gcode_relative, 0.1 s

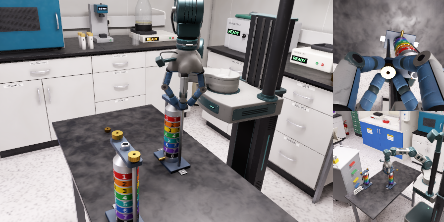R 434 311 256, 0 0 -100, -48 -88 0, 27, tips 0 -22 158, 24 0 157, 0 24 157, -22 0 157. Base. Camera 801 999 573, -38 -83 -42, -92 40 4

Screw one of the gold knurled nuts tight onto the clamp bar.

G91 G1 X0.0 Y0.0 Z0.0 A0.0 B0.0 C-2.4 S23.4
M100 (thumb) 0.0 1.8 0.0
M100 (index) 2.3 0.0 -0.7
M100 (middle) 0.0 3.1 -1.0
M100 (ring) 2.0 0.0 -1.0
